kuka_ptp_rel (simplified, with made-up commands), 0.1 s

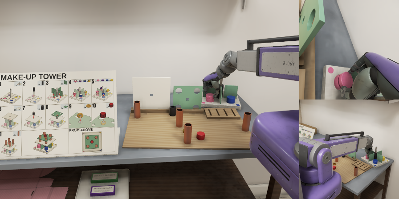R joints -1 77 131 18 -41 -47, 751 59 57, 11 -16 -98, 82 57 0, 13, tips 14 26 122, 14 76 123, 7 32 70, -8 29 64, -17 31 57. Torso joints 695. Base. Camera -376 524 538, 91 -13 -39, -14 -99 -1

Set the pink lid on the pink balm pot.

PTP_REL {A1 -0.03, A2 -0.22, A3 0.6, A4 0.05, A5 0.22, A6 -0.06}
GRIP(0.1)
SET_thumb({thumb_x 1.6, thumb_y 0.4, thumb_z 0.8})
